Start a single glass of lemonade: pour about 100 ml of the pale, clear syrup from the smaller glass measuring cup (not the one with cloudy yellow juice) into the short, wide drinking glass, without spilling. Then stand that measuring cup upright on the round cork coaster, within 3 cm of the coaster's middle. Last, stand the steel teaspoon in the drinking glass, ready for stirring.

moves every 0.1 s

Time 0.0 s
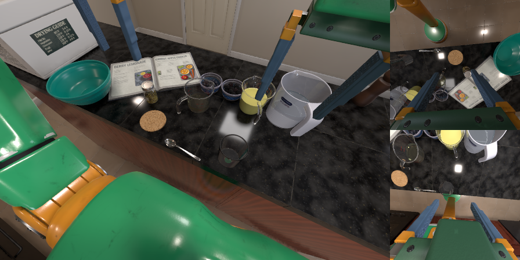C558 R537549292500600500590500456080e551504244 L460548330500600500411500545080e440512289

R501500498 L501500498
R501503496501497500500 L503502498498497498500
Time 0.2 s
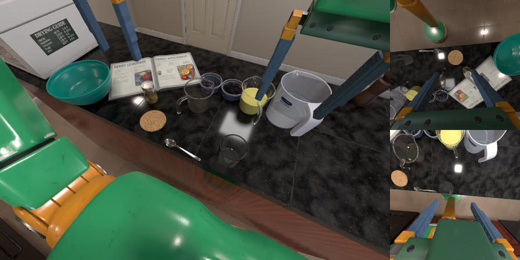C558 R537549292500600500590500456080e551504244 L460548330500600500411500545080e440512289

R501508493502491501500e514499493 L508505497495492494500
R502513490504485501500e524501490 L513508496492487490500
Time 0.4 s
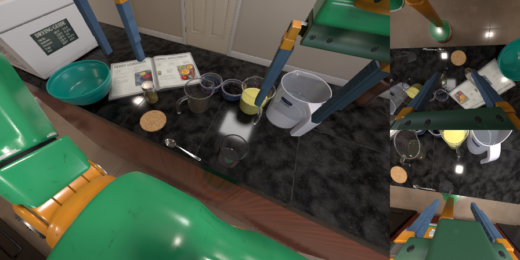C558 R537552290499600502593502464080e554504242 L462550330506600495408508538080e440512290

R504517488505480501500e529503488 L518511496489482487500
R504519486505477501500e531506488 L521513496487479485500
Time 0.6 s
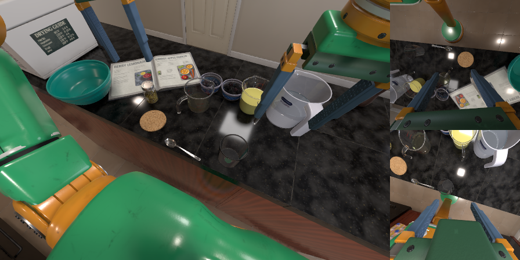C558 R538556288498600506598503480080e560504239 L466553329518598487405520522080e440514292

R503519486505477502500e531509490 L522513496487478484500
R503519486505477502500 L521513497487478483500
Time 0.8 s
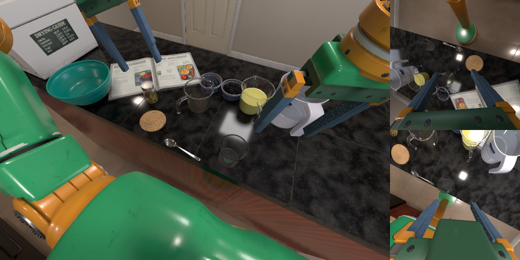C558 R538560285495599509600506498080e567506236 L471556329532593481406533504080e438517294

R503520485505476501500 L521513497487478483500
R502520485505477501500 L521512497486478483500
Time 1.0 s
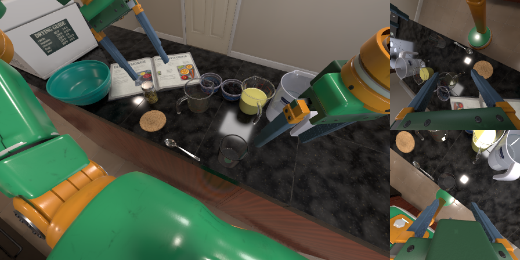C558 R539565282492599513598506516080e573509233 L475559329547586478412544484080e434521295

R502518485504478501500 L521511498486477483500e477524499
R503515487503481501500e519516496 L519512499487477483500e473531497
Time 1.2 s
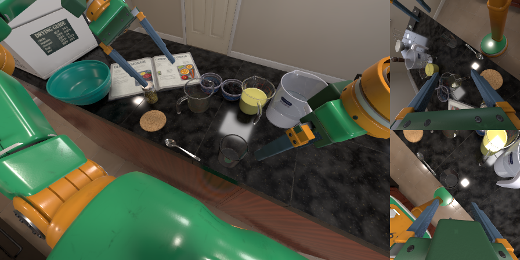C558 R539568279489598515594506532080e577512230 L480561329561577478422551464080e429525295

R503512491502486501500e515515499 L517513500487478483500e473534493
R502507494501492500500e508508500 L514514501487478483500
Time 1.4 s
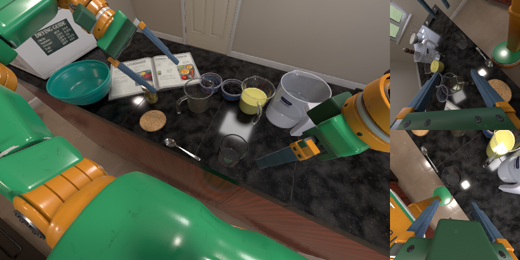C558 R540571278486598515591506541080e581515230 L483564329573566482436556446080e423533293

L511514501486477483500
L507515500486477483500
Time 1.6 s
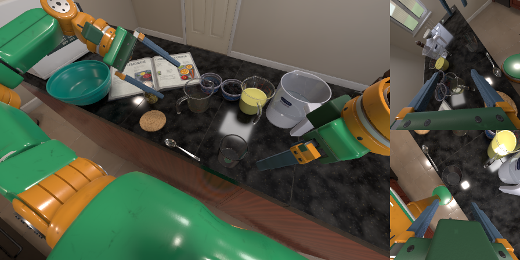C558 R540571278487598515591506542080e582516230 L485568330583554489455556430080e417541290

L506516500487478483500
R500501498 L504517501487479484500
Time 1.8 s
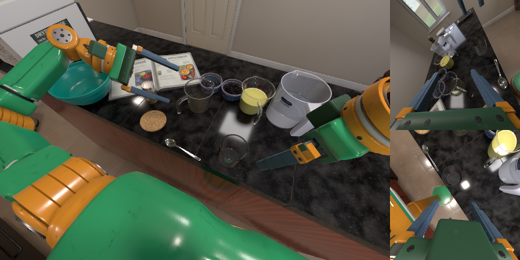C558 R540571278487598515591506542080e582516230 L486571330591542499475553419080e414555286

L501518502486478484500
L498519502486478484500
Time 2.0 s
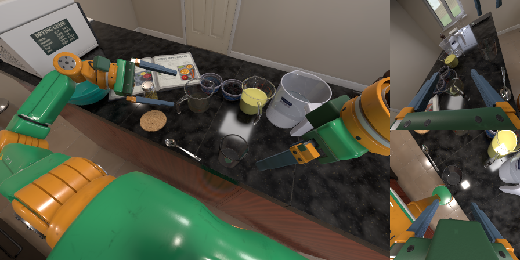C558 R540571278487598515591506542080e582516230 L486575331594531511495545411080e413568280

L494520502486478484500
L492521502486478484500
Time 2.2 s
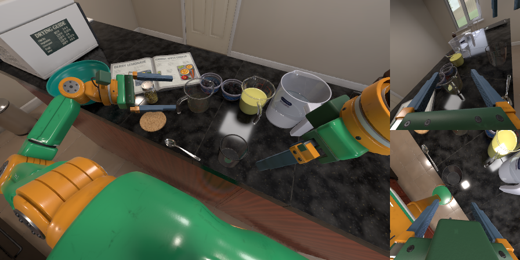C558 R540571278487598515591506542080e582516230 L484580332595521524516534407080e414577272

L490522502486479484500
L490522502486480485500
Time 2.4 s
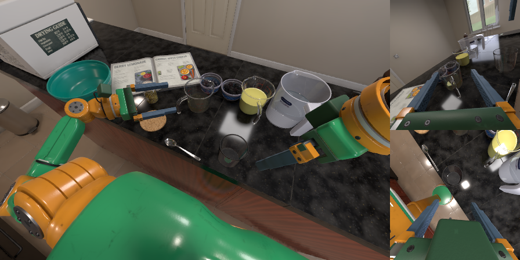C558 R540571278487598515591506542080e582516230 L482585333592512537534521409080e416583263

L491521503487480486500
R501500499 L493517502489483489500
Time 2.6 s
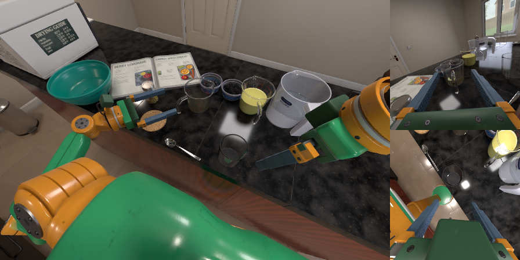C558 R540571278487598515591506542080e582516230 L480589334586507550549508413080e419587255

L495512501492488492500
L497507500496494495500
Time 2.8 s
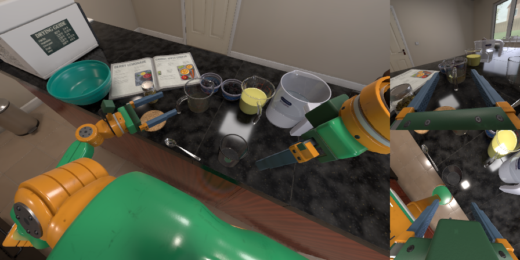C558 R540571278487598515591506542080e582516231 L479591335583505556556501417080e421589251

hold
hold
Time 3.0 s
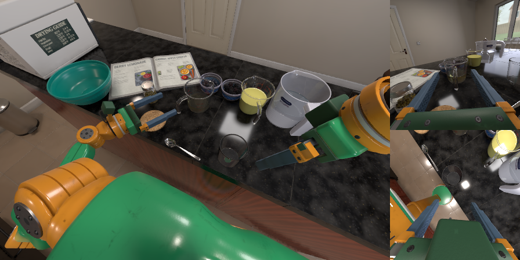C558 R540571278487598515591506542080e582516230 L479592335582505557557500418080e422590250

hold
L500500498
hold
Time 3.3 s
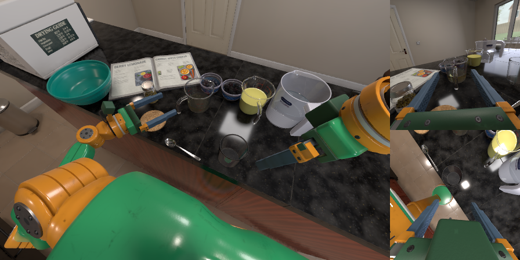C558 R540571278487598515591506542080e582516230 L479592335582505556556500417080e422590250

R501500497
R501500497
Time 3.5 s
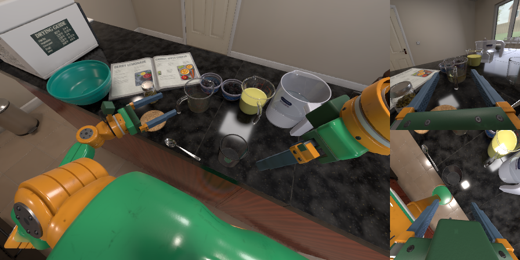C558 R540571278487598515591506542080e582516230 L479592335582505556556500417080e422590250

hold
hold
L508504504500501500483
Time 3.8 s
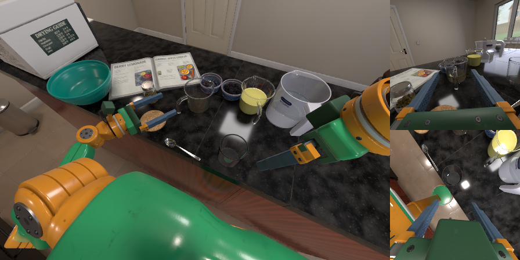C558 R540571278487598515591506542080e582516230 L479592335582505556556500417080e422590250

L515508509500502500468
L518509512500503501500e500503521
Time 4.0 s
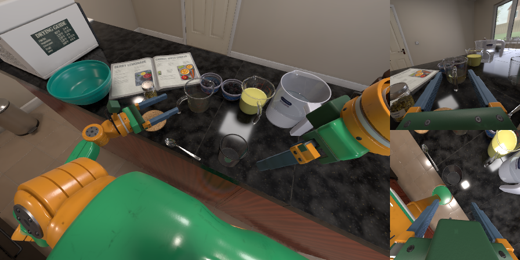C558 R540571278487598515591506542080e582516230 L482593337583505555555500417054e423591254

L519509512500503501491
L519506511
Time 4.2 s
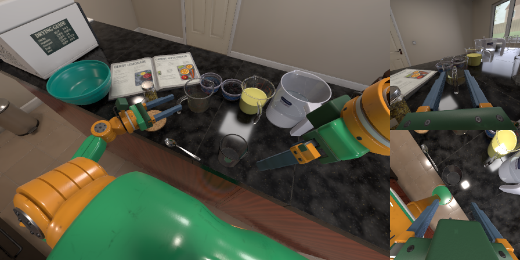C558 R540571278487598515591506542080e582516230 L486595340585505553553500415045e423592258

L517503509
L515501508
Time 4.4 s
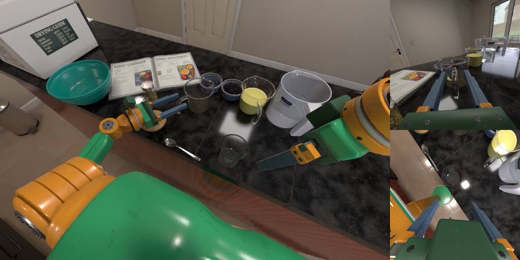C558 R540571277487598515591506542080e582516230 L490596342585505553553500415045e424592261

L513501507
L508500503
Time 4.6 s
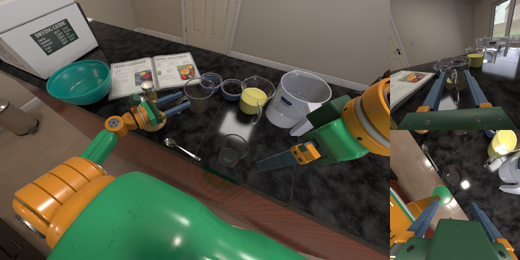C558 R540571277487598515591506542080e582516230 L493596344585505553553500415045e425593264

hold
hold
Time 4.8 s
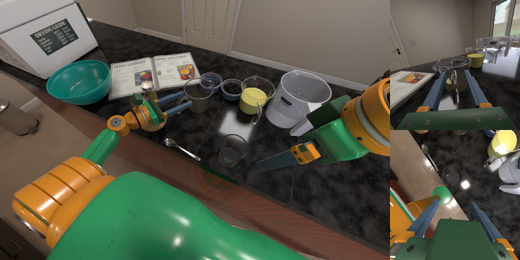C558 R540571277487598515591506542080e582516230 L494596345585505553553500415045e425593265

hold
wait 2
L501500498
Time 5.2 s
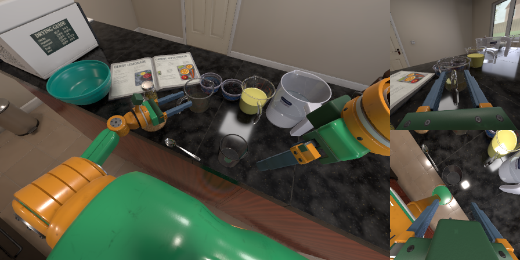C558 R540571277487598515591506542080e582516230 L494596345585505553553500415045e425593265

hold
hold
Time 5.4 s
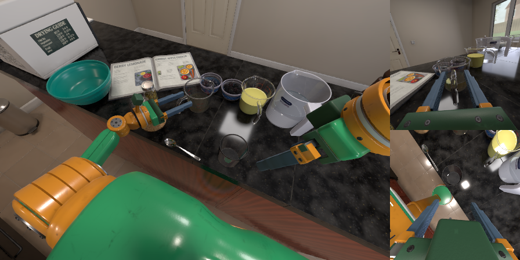C558 R540571277487598515591506542080e582516230 L494596344585505553553500415045e425593264

hold
L500499499500500500460
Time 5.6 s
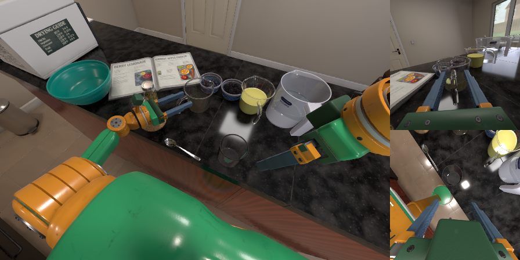C558 R540571277487598515591506542080e582516230 L494596344585505553553500415043e425593264

L500499499500500500460
L500494500498502503468
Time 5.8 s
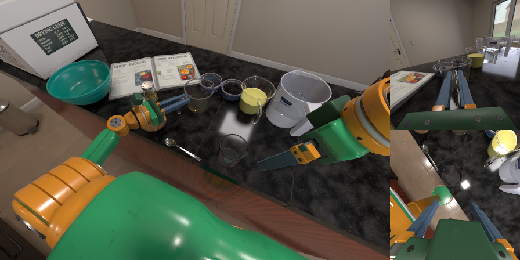C558 R540571277487598515591506542080e582516230 L494596345585506553553500415013e425593265

L500489501496505506500
L499483502497509507500
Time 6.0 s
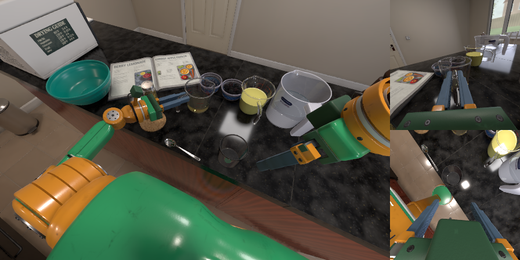C558 R540571277487598515591506542080e582516229 L494594345587514548548499412013e421588268

L498477503498512507500
L499479502498511505500
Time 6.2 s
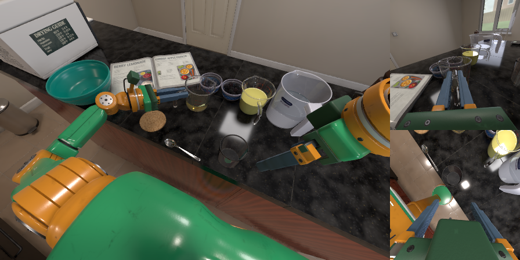C558 R540571277487598515591506542080e582516229 L493589346590522537538500408013e418581275

L499485502500506502500
L500491500501502500500
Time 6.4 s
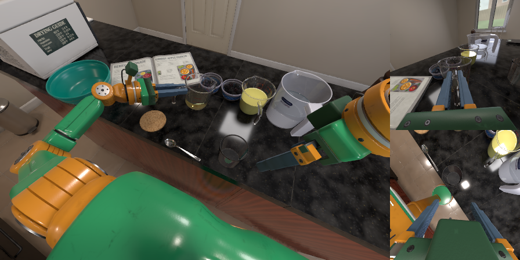C558 R540571277487598515591506542080e582516229 L493587346591524534535500406013e418578279

L501495498
hold
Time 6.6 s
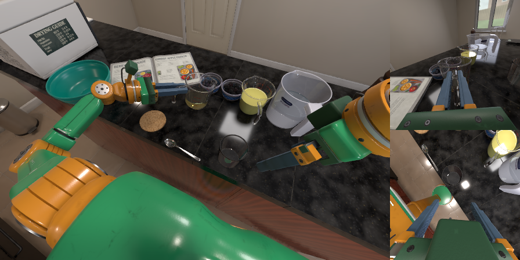C558 R540571277487598515591506542080e582516229 L493587347591524534535500406013e418578279

hold
L499487495501503499500
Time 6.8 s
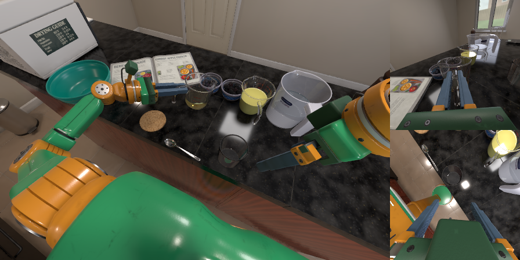C558 R540571277487598515591506542080e582516229 L493587346591524533534500406013e418578279

L498477490501507499500
L496480473501512498500
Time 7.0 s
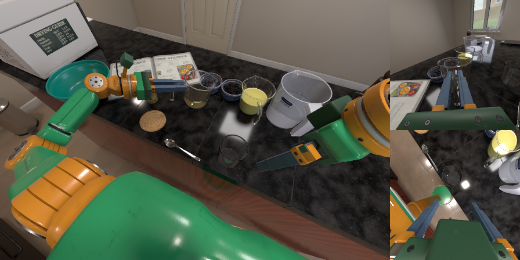C558 R540571277487598515591506542080e582516229 L492582343593525527528500404013e417575280

L494489455501516498500
L493493445501517498500
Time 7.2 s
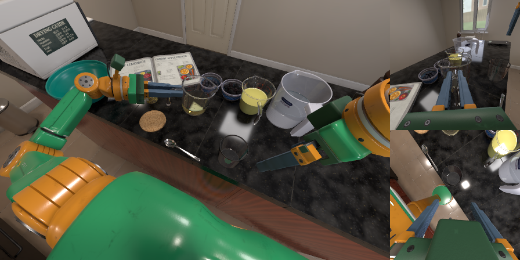C558 R540571277487598514591506542080e582516229 L490581333596525515515499401013e416576277

L494494443501518498500
L495494443501519499500
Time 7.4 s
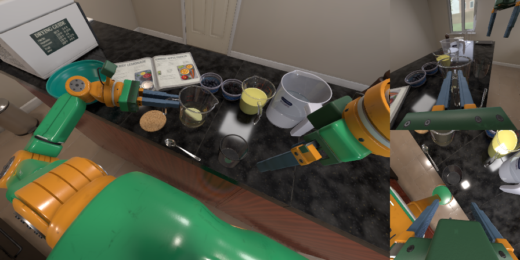C558 R540571277487598515591506542080e582516229 L488580321597525502502500400013e415577274

L497493446501518502500
L502492454501515507500
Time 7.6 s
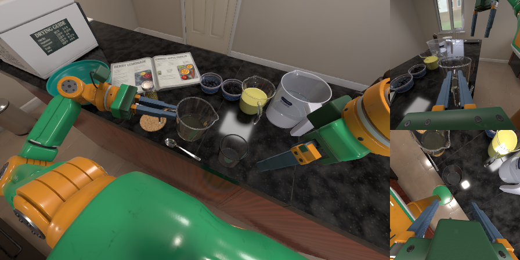C558 R540571277487598515591506542080e582516229 L488579311595529490489500401013e414577271

R501500498 L507491463501512510500
L512491475502508513500
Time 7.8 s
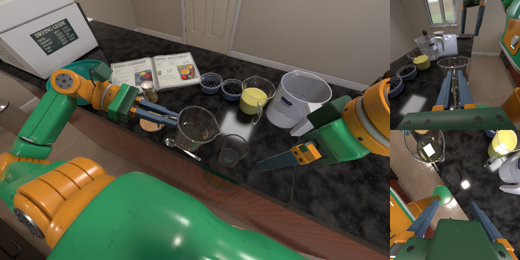C558 R540571277487598515591506542080e582516230 L489577304590539483481500402013e413575272

L514491486503503515500
L515490492503501515500
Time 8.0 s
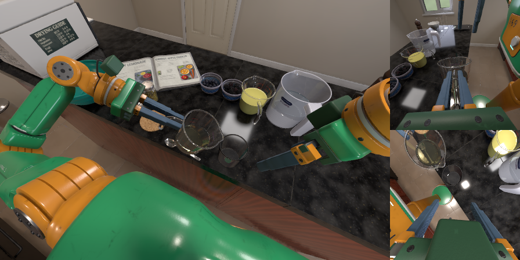C558 R540571277487598515591506542080e582516229 L493576302584552483480500402013e412569276

L514490495503501513500
L511492496502500510500
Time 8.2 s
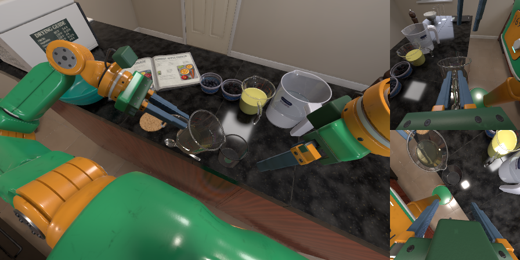C558 R540571277487598515591506542080e582516229 L495574301577561483479500402013e412561281

L508494497502499506500
L504496497501500503500
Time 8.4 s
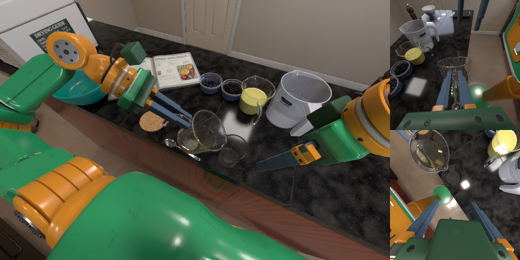C558 R540571277487598515591506542080e582516229 L497574301575565485480500402013e412556284

L501497497500500500500
hold
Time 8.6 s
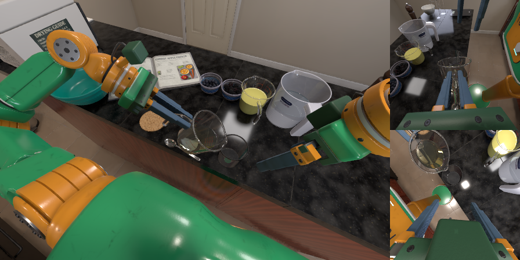C558 R540571277487598515591506542080e582516229 L497574301575565485480500402013e413555284

hold
hold
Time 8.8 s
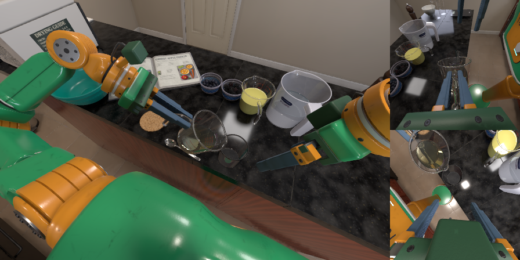C558 R540571277487598515591506542080e582516229 L497574301575565485480500402013e413555284

hold
hold
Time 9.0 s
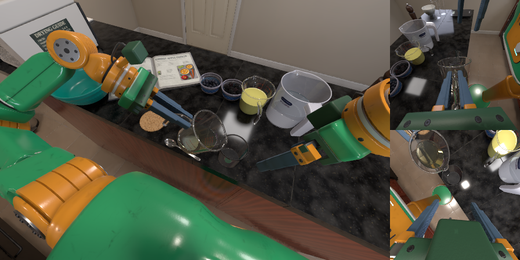C558 R540571277487598515591506542080e582516229 L497574301575565485480500402013e413555284

hold
hold
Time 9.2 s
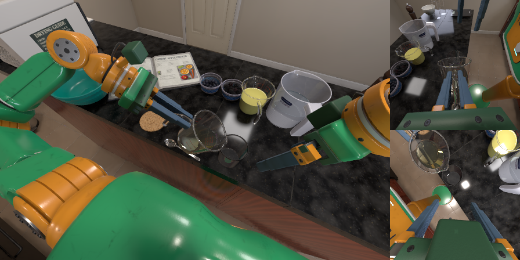C558 R540571277487598515591506542080e582516229 L497574301575565485480500402013e413555284

hold
hold
